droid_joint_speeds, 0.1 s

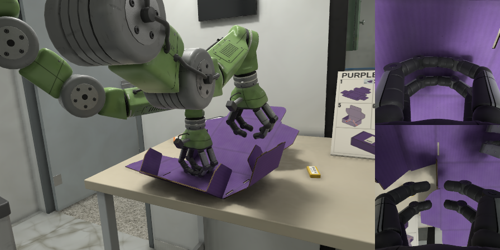R joints -9 -9 58 58 35 -114 -41, 561 -129 127, 24 -1 -97, 4 100 0, 20, tips 18 -18 131, 18 18 130, -18 18 131, -18 -18 131. L joints -22 9 24 57 36 -111 -35, 504 27 -3, 1 0 -100, 5 100 0, 0, tips 18 5 127, 18 -5 127, -18 -4 128, -18 6 128. Torso joints 777. Base. Camera -179 -495 352, 76 61 -22, 62 -78 -6

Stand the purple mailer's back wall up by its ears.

[0.07, 0.72, -0.50, -0.52, -0.20, 0.43, -0.26, 0.84, 0.000, 0.000, 0.000, 0.000, 0.000, 0.000, 0.000, 0.000, 0.000, 0.000, 0.000, 0.000, 0.00, 0.00, 0.00, 0.00, 0.00, 0.00, 0.00, 1.00, 0.000, 0.000, 0.000, 0.000, 0.000, 0.000, 0.000, 0.000, 0.000, 0.000, 0.000, 0.000, 0.000, 0.000, 0.000, 0.00]
